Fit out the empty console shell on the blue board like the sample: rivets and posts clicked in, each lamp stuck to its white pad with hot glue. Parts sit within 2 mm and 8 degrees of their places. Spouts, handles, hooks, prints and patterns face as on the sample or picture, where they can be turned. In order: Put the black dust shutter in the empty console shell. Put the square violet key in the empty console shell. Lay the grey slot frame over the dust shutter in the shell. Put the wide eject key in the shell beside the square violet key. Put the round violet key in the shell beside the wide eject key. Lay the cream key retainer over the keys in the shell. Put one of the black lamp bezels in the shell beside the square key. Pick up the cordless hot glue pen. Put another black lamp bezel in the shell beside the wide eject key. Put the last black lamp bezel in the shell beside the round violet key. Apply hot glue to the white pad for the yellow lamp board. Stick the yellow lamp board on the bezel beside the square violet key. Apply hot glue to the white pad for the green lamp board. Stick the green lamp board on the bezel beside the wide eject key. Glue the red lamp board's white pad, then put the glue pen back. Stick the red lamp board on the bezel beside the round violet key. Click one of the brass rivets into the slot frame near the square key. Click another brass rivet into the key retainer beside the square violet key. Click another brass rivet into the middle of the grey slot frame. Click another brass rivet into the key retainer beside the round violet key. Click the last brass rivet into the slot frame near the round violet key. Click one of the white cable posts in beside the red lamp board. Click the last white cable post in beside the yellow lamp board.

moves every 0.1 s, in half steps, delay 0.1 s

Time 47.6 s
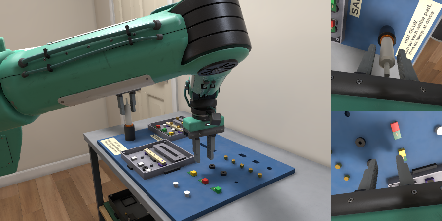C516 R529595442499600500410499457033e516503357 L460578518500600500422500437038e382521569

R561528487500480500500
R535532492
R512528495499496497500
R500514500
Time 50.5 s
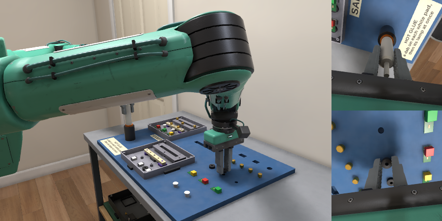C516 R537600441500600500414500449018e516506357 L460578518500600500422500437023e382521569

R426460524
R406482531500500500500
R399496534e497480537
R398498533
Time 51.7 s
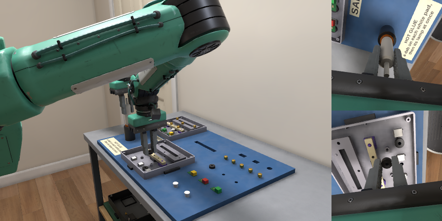C516 R478595461500600500414500449018e512497386 L460578518500600499422500437023e382521569

R470536508
R488530500
R497516498
hold
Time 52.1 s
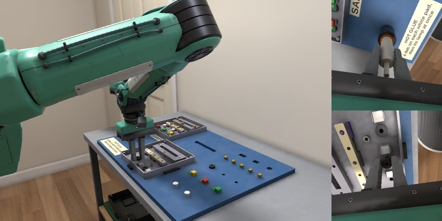C516 R472602463499600500414499449018e511501391 L460578518500600500422500437023e382521569

R499498497501500498500
R499498497
hold
hold
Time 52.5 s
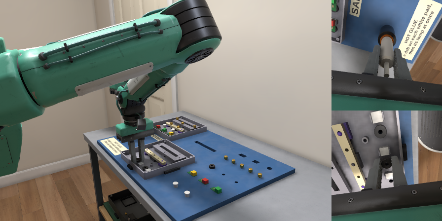C516 R472602463500600500414500449018e511501391 L460578518500600499422500437023e382521569

R501502498
R501508498501500503500
R499510497
R499508497
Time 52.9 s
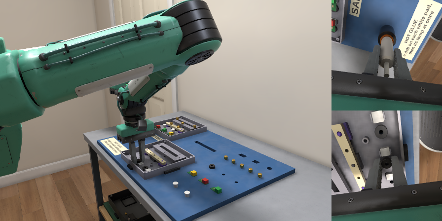C516 R472603463499600501414499449018e512502391 L460578518500600499422500437023e382521569

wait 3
R498504496
R498502496
hold
R496500495
R496502495
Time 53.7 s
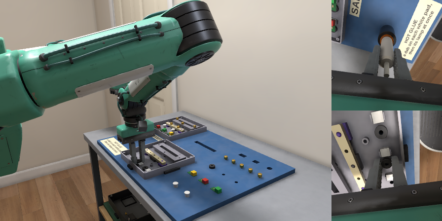C516 R472603463499600501414499449018e512502391 L460578518500600499422500437023e382521569

hold
hold
R499502497
hold
hold
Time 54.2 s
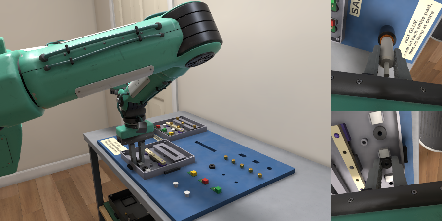C516 R472604463499600501414499449018e512503391 L460578518500600499422500437023e382521569

R498500499500500500510
R498500499500500500505
hold
hold
R501496498
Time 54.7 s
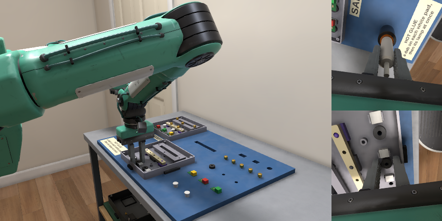C516 R472604463499600500414499449023e512503391 L460578518500600499422500437023e382521569

R502480497
R507462495
R527450493
R554452487500500500510
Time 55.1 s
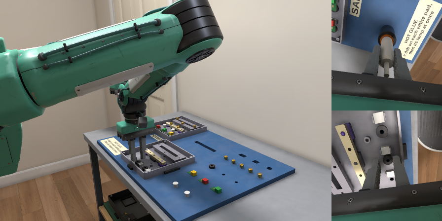C516 R475598463499600500414499449023e512499387 L460578518500600499422500437023e382521569

R579468483e510490446
R595488479e511502449
R604498476e511510449
R604500476
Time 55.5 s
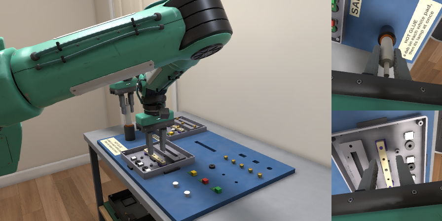C516 R494594459498600500414499449033e514498376 L460578518500600499422500437023e382521569

R603498478
R603498478
R603500478
R600504479
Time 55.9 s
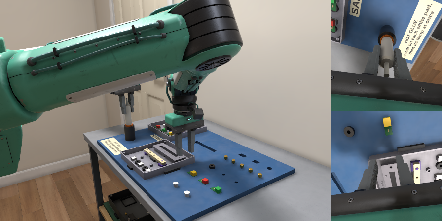C516 R516594455498600500414499449033e516502368 L460578518500600500422500437023e382521569

R584516482499500497500e505522491
R564530486e504522505
R535532492
R514526496
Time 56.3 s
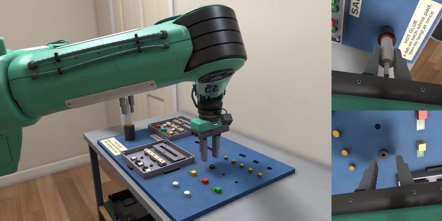C516 R531600452499600500414499449033e517507367 L460578518500600500422500437023e382521569

R501514498
R498504499
hold
hold
R498506499
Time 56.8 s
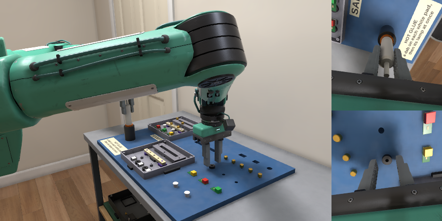C516 R531602452499600500414499449033e517508367 L460578518500600500422500437023e382521569

R498512499501500498500
R498516499
R498512499
R498506499
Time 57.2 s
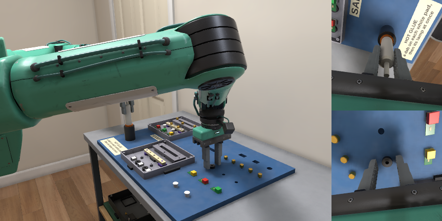C516 R531605452500600500414500449033e517509368 L460578518500600500422500437023e382521569

hold
R499498497500500500467
hold
hold
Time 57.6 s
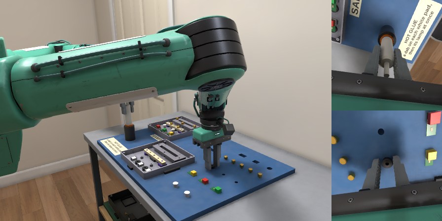C516 R531605452500600500414500449018e517510368 L460578518500600500422500437023e382521569

R498498499
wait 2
R498482499
R496464500
R476448505
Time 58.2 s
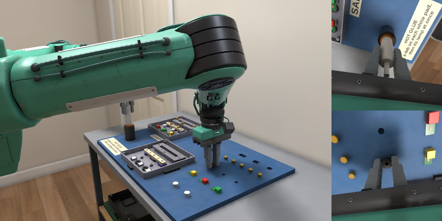C516 R531602452500600500414500449018e517508367 L460578518500600500422500437023e382521569

R453446514
R426462524
R409482531e493478535
R400496533e493484544
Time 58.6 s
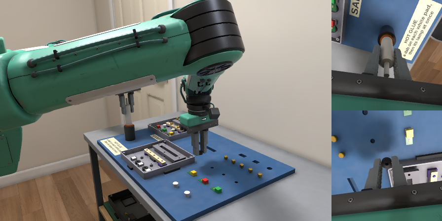C516 R517594457500600500414500449018e515502370 L460578518500600500422500437023e382521569

R398498533e492488551
R398498533e491492552
R398498533e489492556
R398500533e486494561
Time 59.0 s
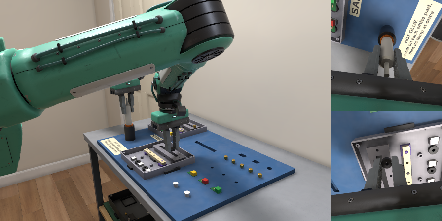C516 R495594464500600500414500449018e513499381 L460578518500600500422500437023e382521569

R398498533e484496564
R400500533e482496563
R404504530e480502567
R422520524e481512561
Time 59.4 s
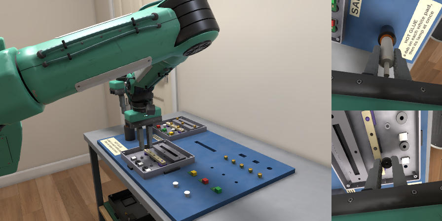C516 R474594471500600500414500449018e509497395 L460578518500600499422500437023e382521569

R443534518e487524550
R470538508e494526531
R487528502e497520517
R497516498e501514505
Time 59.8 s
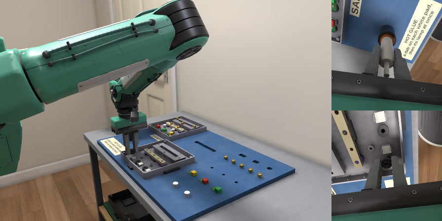C516 R466601474500600500414500449018e507501403 L460578518500600500422500437023e382521569

Re502506501
hold
hold
R499498497
R498502496
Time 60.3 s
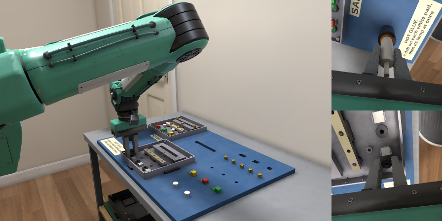C516 R466602474500600500414500449018e507502403 L460578518500600499422500437023e382521569

R496506495
R497508498
R498508499
hold
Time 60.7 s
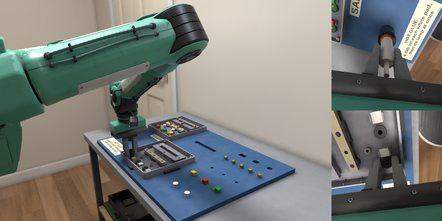C516 R465604474500600500414500449018e507503404 L460578518500600499422500437023e382521569

hold
R499500497500500500510
R499500497500500500505
hold
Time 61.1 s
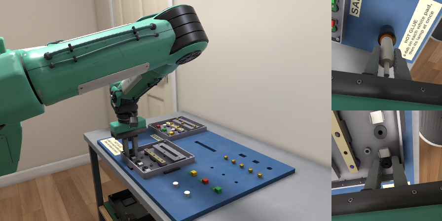C516 R465604474500600500414500449023e507503404 L460578518500600499422500437023e382521569

hold
L499496497
L499480497
R499496497 L499460497
R500480496 L499442497
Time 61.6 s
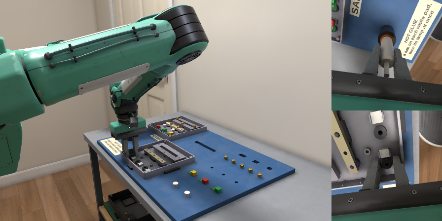C516 R465604474500600500414500449023e507503404 L460575518500600499422500437023e382519569

R504462493 L499432497
R523450483 L502430489
R544452468500500500504 L507434476e525464489
R566470453 L517452447
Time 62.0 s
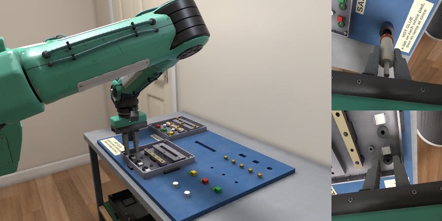C516 R469596472500600500414500449023e509498396 L460562517500600499422500437023e384513568

R581488443 L525470420
R588498440e522502418 L530488404
R589498441e517500418 L530494400
R587498441500500500500e515504418 L529498397
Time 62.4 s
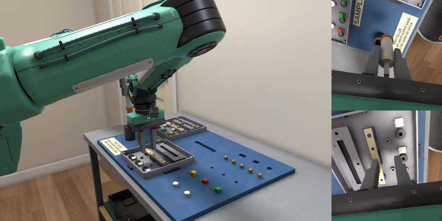C516 R486594461500600500414500449027e513497379 L466557501500600500422500437023e399509562

R588498440e512510424 L529498397
R587500441e509512429 L531498398
R584502442500500500500e506514434 L531498398
R573512450e504518449 L531498398
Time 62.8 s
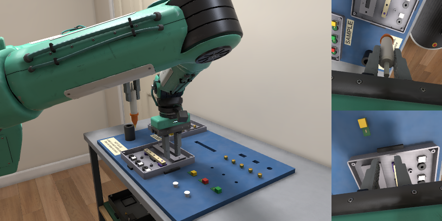C516 R505594448499600500414500449027e515499362 L473557479500600500423500437023e418507550

R557522461e504520465 L528498399
R532528477 L529500401
R512524491 L528508408
R501514498 L521530424
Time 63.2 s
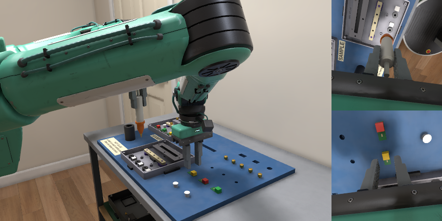C516 R516599441499600500414499449027e516503357 L480557457500600500423500437023e433506535

L514552448e536526461
L506564473e521532480
L500566493e510538494
R496498502 L496552500e503534502
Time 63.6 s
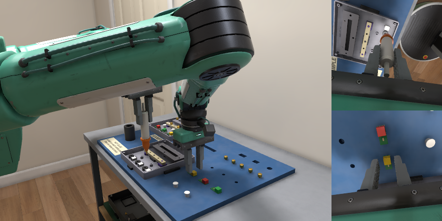C516 R516601441499600500414500449027e516503357 L483568448500600500423500437023e439512529

L497534501e502522501
L497516501499500502500e500508500
Le501502498
hold
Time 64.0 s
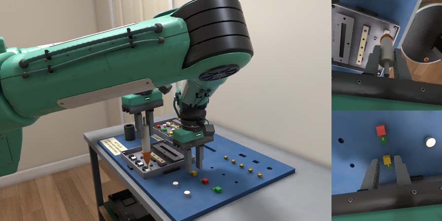C516 R516601441499600500414500449027e516503357 L483575448499600500423499437023e439514529

hold
hold
hold
L496498502
R496498502 L495498504
